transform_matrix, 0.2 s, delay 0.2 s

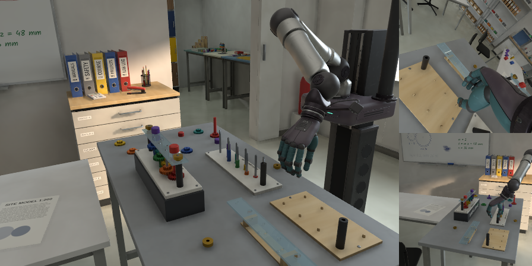R 547 370 144, 0 -1 -100, 96 29 0, 31, tips 15 24 124, 21 70 125, 4 69 125, -13 70 121, -28 72 110. Base. Camera 1109 955 532, -39 -86 -34, -91 42 -4
matrix: -0.291 0.957 -0.003 0.547 0.957 0.291 -0.005 0.370 -0.004 -0.004 -1.000 0.144; gripper: 0.031; thumb: 0.015 0.024 0.124; index: 0.021 0.070 0.125; middle: 0.004 0.069 0.125; ring: -0.013 0.070 0.121; little: -0.028 0.072 0.110
base: 0.000 0.000 0.000

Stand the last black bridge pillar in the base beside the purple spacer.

matrix: -0.314 0.949 -0.002 0.547 0.949 0.314 -0.006 0.483 -0.006 -0.004 -1.000 0.141; middle: 0.004 0.070 0.125
